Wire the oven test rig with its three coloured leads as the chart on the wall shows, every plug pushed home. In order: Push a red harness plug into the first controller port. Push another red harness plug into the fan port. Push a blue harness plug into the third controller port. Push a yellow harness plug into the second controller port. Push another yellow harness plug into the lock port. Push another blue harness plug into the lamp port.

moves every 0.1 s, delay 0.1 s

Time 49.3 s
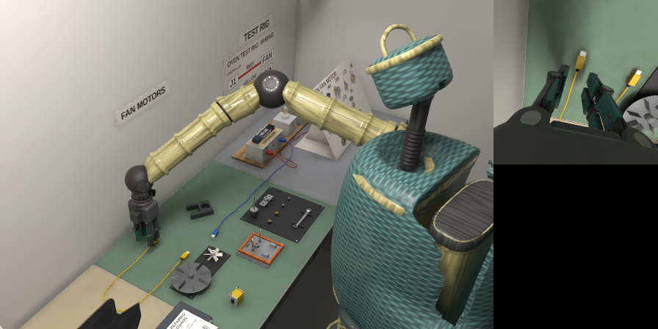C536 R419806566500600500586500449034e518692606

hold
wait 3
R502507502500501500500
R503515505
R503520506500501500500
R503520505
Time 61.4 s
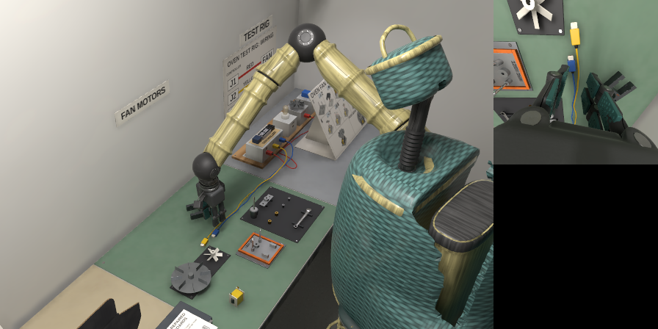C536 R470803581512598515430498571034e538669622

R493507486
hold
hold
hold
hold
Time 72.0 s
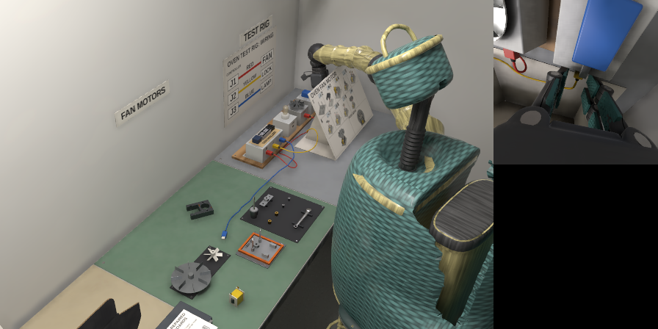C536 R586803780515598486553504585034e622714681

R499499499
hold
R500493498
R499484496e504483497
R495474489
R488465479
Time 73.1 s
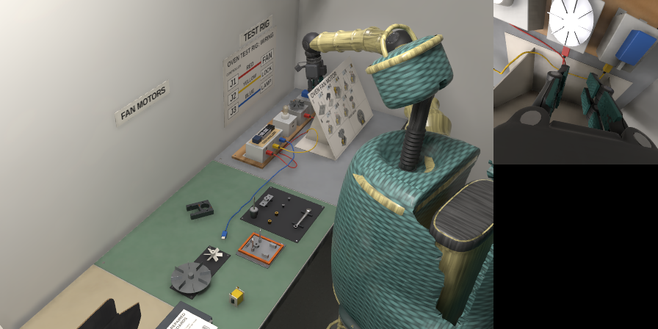C536 R574781761514598488543505590034e636685675

R465484452504485505500
R465487452507484506500
R464491451509483507500
R464494451510482508500
R464497451510480508500
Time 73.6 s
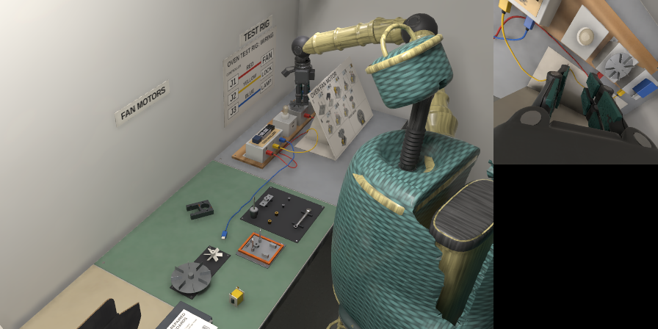C536 R557775737506600502517497598034e644672670

R463499450510480507500
R463502449510479506500e498484492
R464505450509479505500e491485493
R465507449508479503500
R466509448506478501500
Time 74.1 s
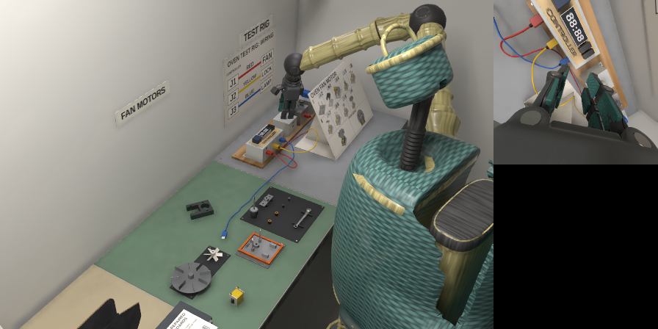C536 R538775710490597521481477596034e645663665

R467510449504478500500
R468511449502479499500
R469513448501479498500
R471514448502479498500
R471514447502479499500
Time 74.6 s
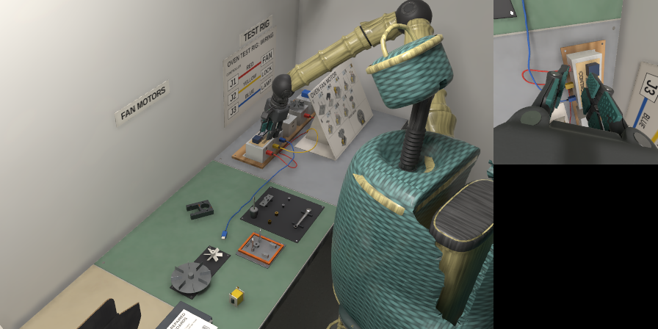C536 R519782679481596522442471576034e628658663

R472514446501480498500
R473514446500481497500
R474515445499482496500
R475514446497482495500
R476514445496483493500
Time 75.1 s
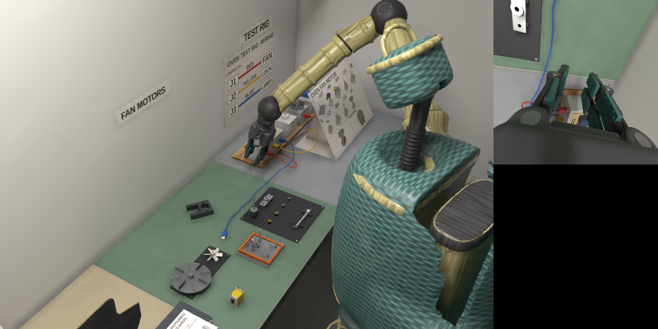C536 R506789652479596517419473552034e610658661

R477514445496484493500
R477514445496485492500
R478514445495487492500
R479513444495489493500
R479513444496491493500
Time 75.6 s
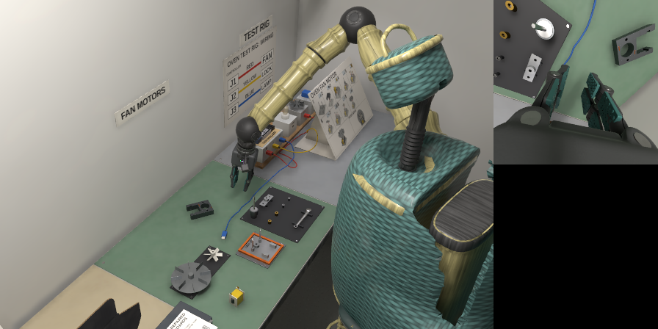C536 R494797622490599505404489527034e585664656

R480513445497494494500
R481513445498497496500e454509476
R484512454498499498500e462507477
R489510468499500499500e474507484
R494507482
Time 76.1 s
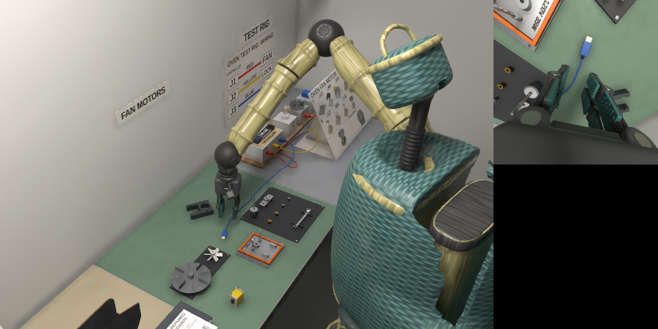C536 R484804593500600500402500517034e561670645

R498503494
hold
hold
hold
hold
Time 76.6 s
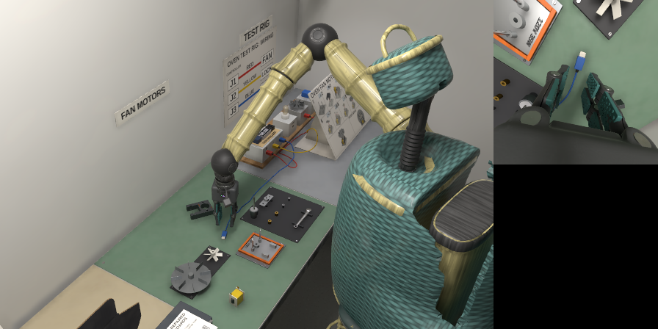C536 R482806588500600500402500518034e557671643

R500501501
hold
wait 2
R500506497
R499514495500501500500
R499519494
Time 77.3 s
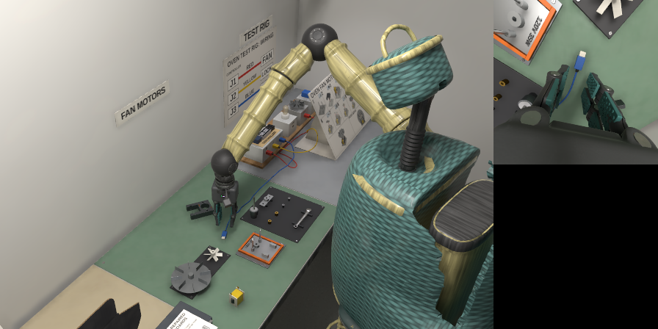C536 R482807588500600500402500518034e556672643

R498519494
R499515496
R501510499
R501504500
hold
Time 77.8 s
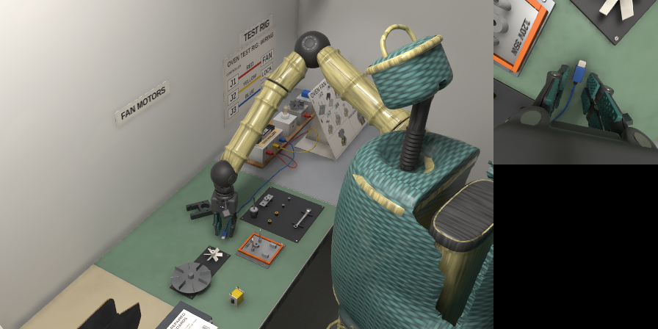C536 R482816586500600500402500519034e551677641

hold
R500500500500500500466
hold
hold
hold
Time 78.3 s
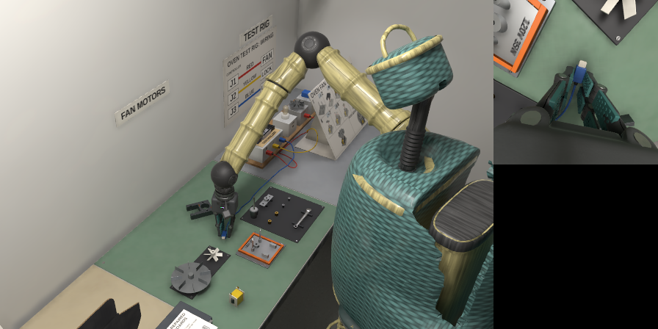C536 R482816586500600500402500519015e551677641

hold
hold
R500490504501502501500
R501479510502505503500
R505470522504512507500
R510467535506520511500e530454496
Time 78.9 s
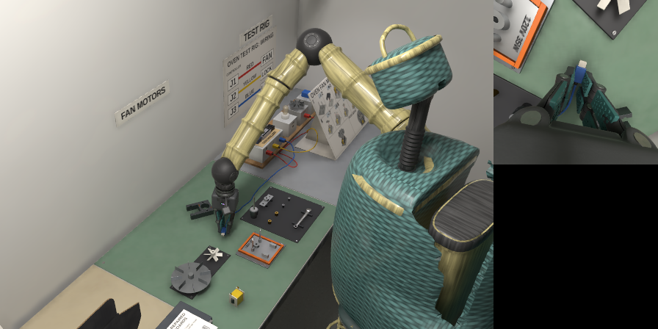C536 R482810589497600502403496524015e557669642

R513469546506523514500e535453495
R515474552507523514500e536460497
R518481555507523515500e536471502
R521486557506523515500e538483511
R526490556504525515500e546497525
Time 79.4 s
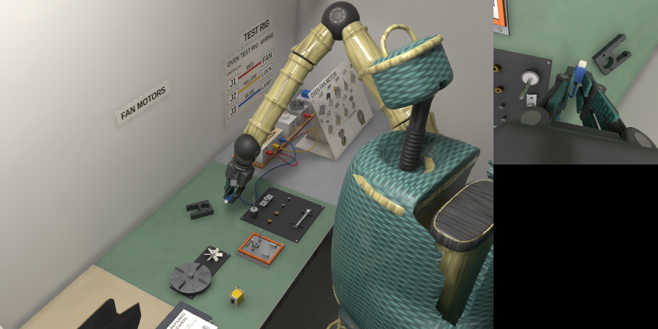C536 R489797613476596517423471557015e573652641

R529492555501526515500
R531493553497527513500
R533494553494529511500
R533494551492529510500
R534495550491528509500
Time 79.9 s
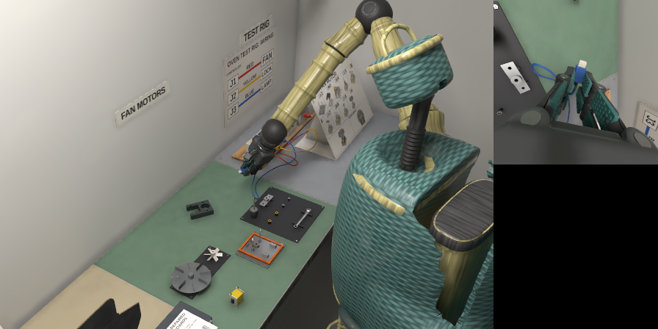C536 R506792645465589531474459588015e610657661

R535495550493525509500
R536495551494523508500
R535495550495519505500
R535497549494515500500e543507502
R535499549491514494500e530502499
